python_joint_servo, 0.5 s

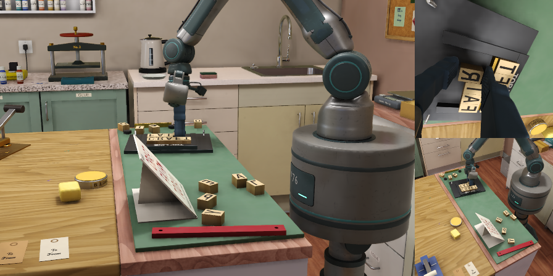R joints 36 31 112 16 42 -35, 448 -253 51, 5 19 -98, 23 95 19, 44. Torso joints 221. Base. Camera 817 1267 429, -28 -93 -24, -96 29 0
arm.servo_j([0.636, 0.549, 1.954, 0.274, 0.728, -0.609])
arm.gripper.move(0.044)
torso.move(0.221)
base.move(0.000, 0.000, 0.000)

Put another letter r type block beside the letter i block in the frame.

arm.servo_j([0.691, 0.573, 1.911, 0.420, 0.849, -0.760])
